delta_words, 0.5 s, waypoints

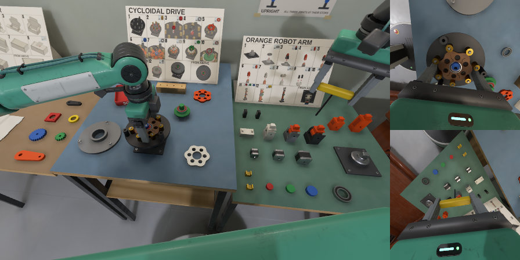R 324 255 325, -1 100 1, -83 -1 56, 71. L -141 406 353, 0 100 0, 11 0 99, 87. Base. Camera 492, 0 77 64, 100 0 0

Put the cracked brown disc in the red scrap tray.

R right 0 close 10 L right 0 tipaway 0 close 16 B500500500
